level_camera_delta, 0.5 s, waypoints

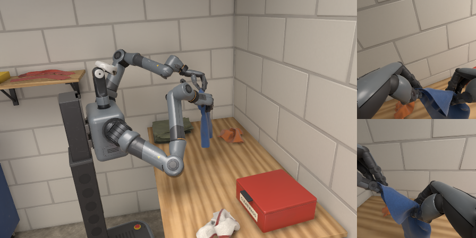R 113 494 1401, 6 76 64, 100 -8 0, 0, tips 16 36 125, 24 53 126, 6 52 126, -13 49 121. L 106 427 1493, 28 90 -33, -95 21 -22, 0, tips 15 -37 124, 24 -50 125, 6 -52 126, -13 -47 121. Base. Camera 844, -2 37 93, 100 6 0

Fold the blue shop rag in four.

R470500540489474492500t507544475i498473486m500484490r500499500 L450510560501514507500t508458477i498526487m500515492r499499500 B500500500
